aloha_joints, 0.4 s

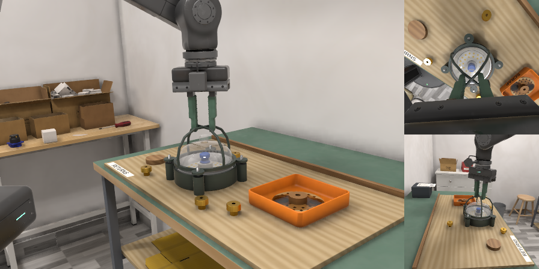R joints -24 36 82 0 62 -61, 551 143 129, 0 0 -100, 99 -10 0, 26. Torso joints 413. Camera 616 -608 298, -9 97 -24, 100 8 -5
[-0.411, 0.634, 1.436, 0.001, 1.074, -1.058, 0.24, 0.413]

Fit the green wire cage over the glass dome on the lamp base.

[-0.411, 0.643, 1.442, 0.001, 1.059, -1.057, 0.00, 0.413]
